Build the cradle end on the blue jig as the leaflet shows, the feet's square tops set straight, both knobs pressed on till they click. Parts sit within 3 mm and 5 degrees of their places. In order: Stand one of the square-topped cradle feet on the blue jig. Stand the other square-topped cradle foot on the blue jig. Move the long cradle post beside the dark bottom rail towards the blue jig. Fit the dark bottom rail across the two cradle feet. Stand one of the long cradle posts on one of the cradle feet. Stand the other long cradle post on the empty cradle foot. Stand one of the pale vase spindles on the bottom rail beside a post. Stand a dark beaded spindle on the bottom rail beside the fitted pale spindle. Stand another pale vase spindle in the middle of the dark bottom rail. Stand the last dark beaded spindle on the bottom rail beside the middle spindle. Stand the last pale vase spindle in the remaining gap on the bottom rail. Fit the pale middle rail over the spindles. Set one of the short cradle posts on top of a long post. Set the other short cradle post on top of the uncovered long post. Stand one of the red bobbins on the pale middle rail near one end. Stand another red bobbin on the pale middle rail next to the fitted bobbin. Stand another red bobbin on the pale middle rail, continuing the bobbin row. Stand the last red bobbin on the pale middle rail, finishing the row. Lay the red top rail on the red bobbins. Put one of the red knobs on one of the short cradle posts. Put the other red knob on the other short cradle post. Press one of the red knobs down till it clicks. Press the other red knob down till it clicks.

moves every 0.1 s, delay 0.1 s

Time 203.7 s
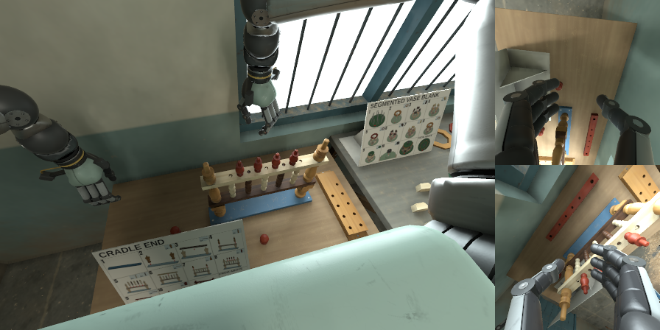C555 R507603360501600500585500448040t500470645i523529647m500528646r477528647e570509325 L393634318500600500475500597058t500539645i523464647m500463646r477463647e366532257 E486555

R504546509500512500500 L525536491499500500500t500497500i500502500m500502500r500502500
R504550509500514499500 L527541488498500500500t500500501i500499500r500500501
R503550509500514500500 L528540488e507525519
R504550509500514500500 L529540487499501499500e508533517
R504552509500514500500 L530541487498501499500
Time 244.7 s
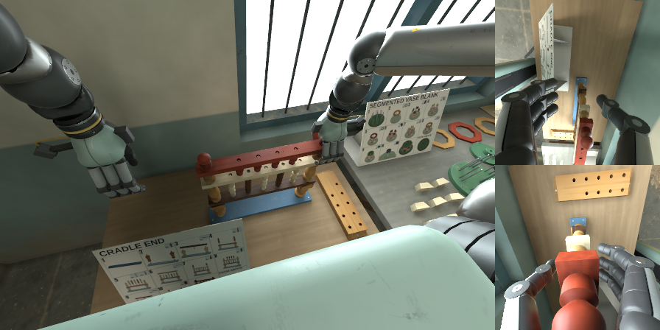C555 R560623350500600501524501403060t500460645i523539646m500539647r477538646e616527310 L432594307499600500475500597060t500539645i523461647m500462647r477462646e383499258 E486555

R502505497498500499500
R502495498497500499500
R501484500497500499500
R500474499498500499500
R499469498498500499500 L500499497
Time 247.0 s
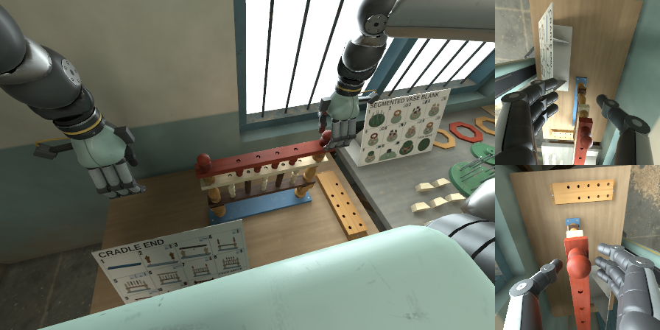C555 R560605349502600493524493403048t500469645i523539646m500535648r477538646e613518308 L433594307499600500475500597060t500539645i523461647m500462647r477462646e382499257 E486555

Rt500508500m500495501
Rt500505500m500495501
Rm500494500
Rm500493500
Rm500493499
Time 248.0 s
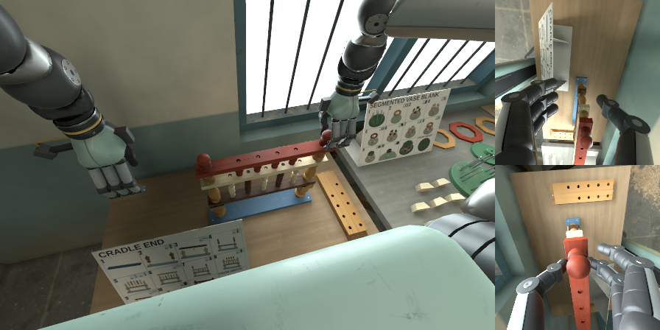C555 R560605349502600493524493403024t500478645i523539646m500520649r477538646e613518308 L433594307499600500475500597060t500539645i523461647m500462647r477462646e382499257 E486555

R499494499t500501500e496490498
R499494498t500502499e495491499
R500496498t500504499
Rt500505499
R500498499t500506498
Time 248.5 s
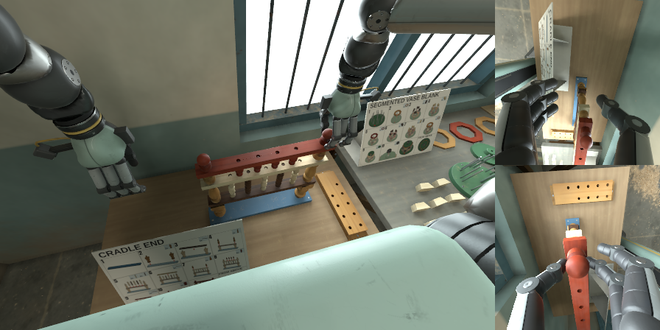C555 R560604349502600493524493403023t500478645i523539646m500519650r477538646e612515306 L433594307499600500475500597060t500539645i523461647m500462647r477462646e382499257 E486555

hold
hold
hold
R499502499t500499500m500497499
R499506499t500499500m500499500
Ri500501500m500501500r500501500
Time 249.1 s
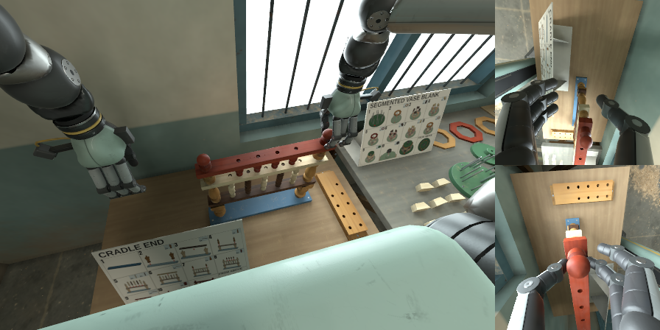C555 R560604349502600493524493403023t500479645i523539646m500520650r477538646e612515307 L433594307499600500475500597060t500539645i523461647m500462647r477462646e382499257 E486555

R500501498
Rt500499500i500502500m500502500r500502500
R500500499t500498500i500502500r500502500
Rt500494500i500506500m500506499r500506500
Rt500488500i500509500m500509498r500509500
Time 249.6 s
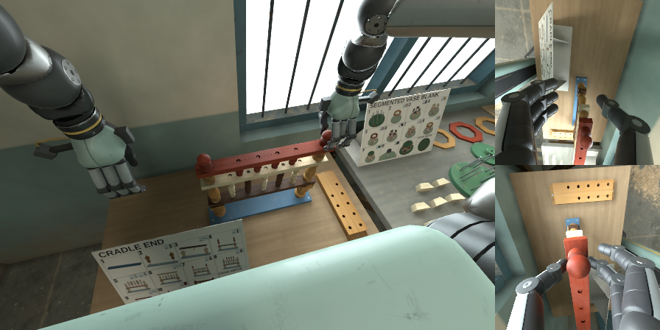C555 R560605349502600493524493403026t500477645i523540646m500521650r477540646e612516307 L433594307499600500475500597060t500539645i523461647m500462647r477462646e382499257 E486555

Rt500485500i500511500m500515496r500511500
Rt500487500m500514498
Ri500503500m500511499r500503500
Rm500505500
Ri500498500r500498500
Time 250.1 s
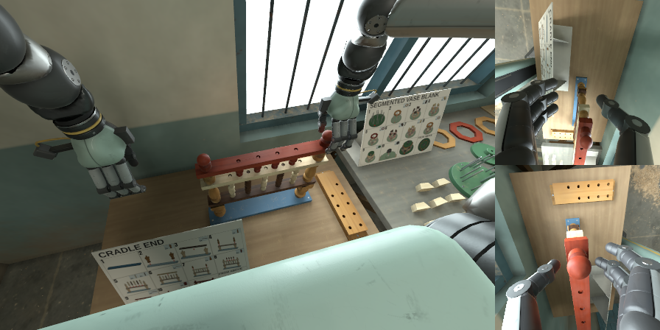C555 R560605349502600493524493403056t500463645i523551647m500537647r477551647e612516307 L433594307499600500475500597060t500539645i523461647m500462647r477462646e382499257 E486555

Ri500497500r500497500
Ri500497500r500497500
Ri500497500r500497500
Ri500497500r500497500
Ri500497500r500497500
R500497499i500497500r500497500
R500487498i500496500r500496500
R501477499
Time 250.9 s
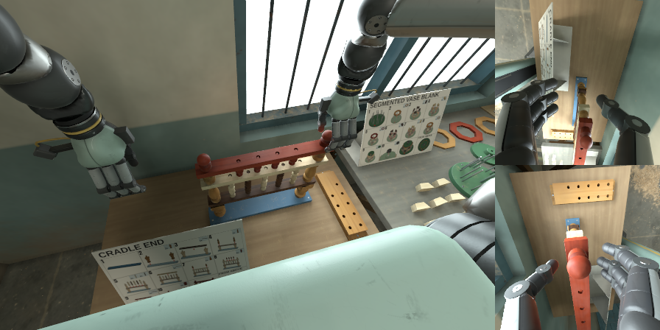C555 R560605349502600493524493403060t500461645i523546647m500538647r477545647e612516307 L433594307499600500475500597060t500539645i523461647m500462647r477462646e382499257 E486555

R511474505i500496500r500496500e499487492
R523478513501500500500i500497500r500497500e499485490
R532491522i500497500r500497500e500493495
R537506529501500500500i500497500r500497500e500503502
R537518532501500500500i500497500
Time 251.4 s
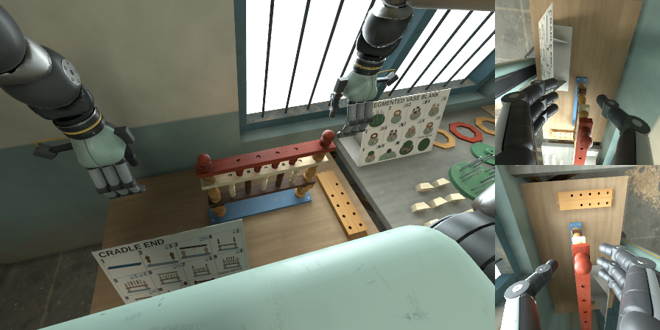C555 R569595355502600494524494403060t500461645i523541647m500538647r477541647e613511303 L433594307499600500475500597060t500539645i523461647m500462647r477462646e383499257 E486555

R535521533502500500500r500498500
R535522531
R535522528502500500500
R537522524
R541522520502500500500
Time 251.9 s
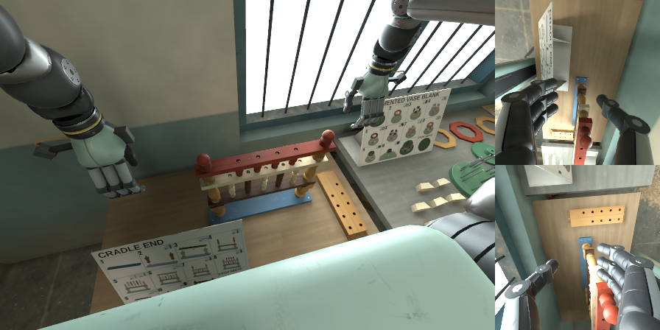C555 R588606372501600496524495403060t500461645i523539647m500538647r477538647e612517307 L433594307499600500475500597060t500539645i523461647m500462647r477462646e382499256 E486555

R544522512502500500500
R545521504502500500500e514525498
R545521495502500500500e521529491
R540519488502500500500e522529488
R531514486
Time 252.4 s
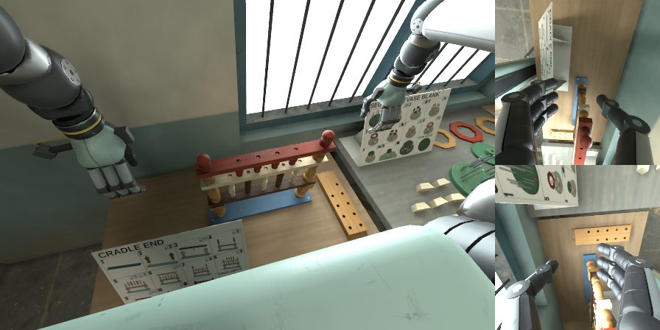C555 R612619378500600498525498403060t500461645i523538647m500538647r477538647e617528307 L433594306499600500475500597060t500539645i523461647m500462647r477462646e382499256 E486555

R520509489
R509504494501500499500
hold
hold
hold
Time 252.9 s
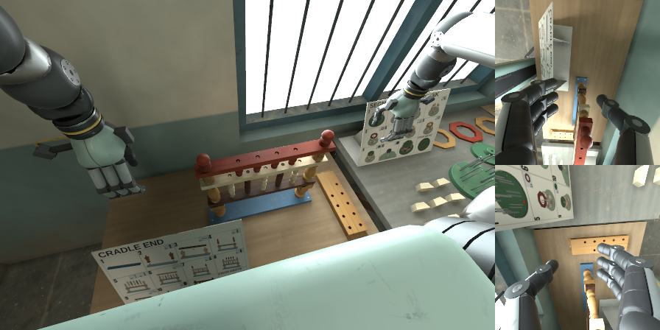C555 R622624374500600499525499403060t500461645i523538647m500538647r477538647e623534303 L432594307499600500475500597060t500539645i523461647m500462647r477462646e382499257 E486555

hold
hold
R499498498
hold
hold
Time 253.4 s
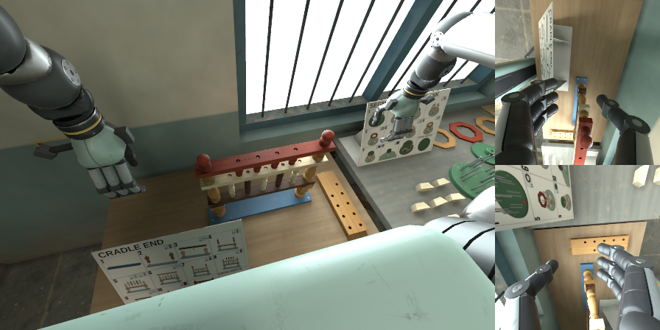C555 R622624374500600499525499403060t500461645i523538647m500538647r477538647e623534303 L432594307499600500475500597060t500539645i523461647m500462647r477462646e382499257 E486555

R499498498
hold
hold
hold
hold
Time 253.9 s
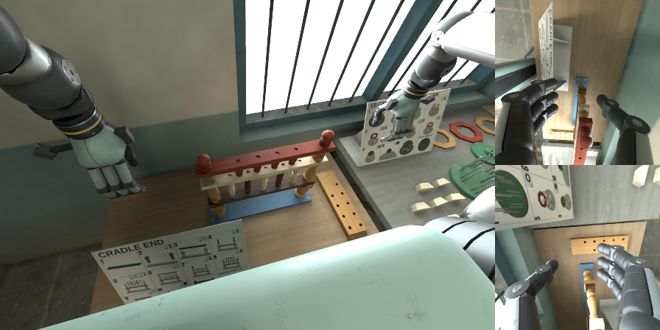C555 R622624374500600499525499403060t500461645i523538647m500538647r477538647e623534303 L432594307499600500475500597060t500539645i523461647m500462647r477462646e382499257 E486555

done
